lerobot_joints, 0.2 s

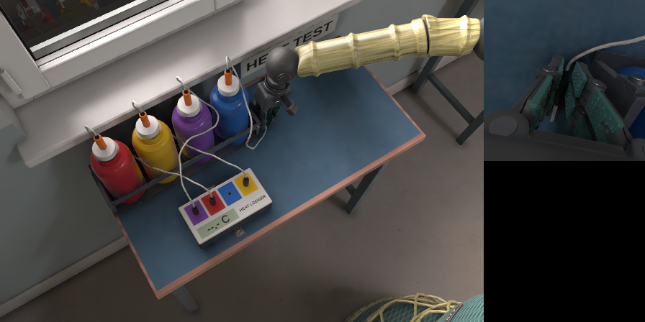R joints 105 34 66 86 109 67 -114, 861 -119 23, 6 16 -98, 33 93 17, 15. Torso joints 448. Base. Camera 449 388 1195, 28 -29 -92, -71 -70 0
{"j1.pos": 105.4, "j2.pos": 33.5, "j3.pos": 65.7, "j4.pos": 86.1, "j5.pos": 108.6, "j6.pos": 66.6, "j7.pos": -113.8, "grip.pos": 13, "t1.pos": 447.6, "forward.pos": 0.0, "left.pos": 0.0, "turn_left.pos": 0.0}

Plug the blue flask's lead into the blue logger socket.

{"j1.pos": 106.4, "j2.pos": 34.0, "j3.pos": 65.7, "j4.pos": 87.9, "j5.pos": 108.5, "j6.pos": 66.8, "j7.pos": -112.6, "grip.pos": 0, "t1.pos": 447.7, "forward.pos": 0.0, "left.pos": 0.0, "turn_left.pos": 0.0}
